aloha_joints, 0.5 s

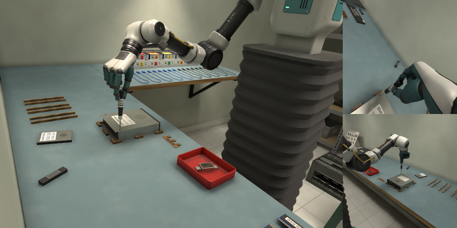R joints 22 15 91 32 -71 -22, 572 -269 959, 12 7 -99, 91 38 14, 2, tips 22 37 124, 18 63 126, 6 45 63, -10 43 56, -21 38 54. Torso joints 456. Base. Camera 968 363 1226, -65 -65 -40, -73 67 9
[0.392, 0.261, 1.580, 0.563, -1.243, -0.382, 0.02, 0.022, 0.037, 0.124, 0.018, 0.063, 0.126, 0.006, 0.045, 0.063, -0.010, 0.043, 0.056, -0.021, 0.038, 0.054, 0.456, 0.000, 0.000, 0.000]

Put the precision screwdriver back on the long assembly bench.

[0.349, 0.171, 1.628, 0.284, -1.198, -0.130, 0.00, 0.022, 0.058, 0.115, 0.020, 0.040, 0.117, 0.007, 0.044, 0.063, -0.010, 0.043, 0.055, -0.020, 0.039, 0.054, 0.456, 0.000, 0.000, 0.000]
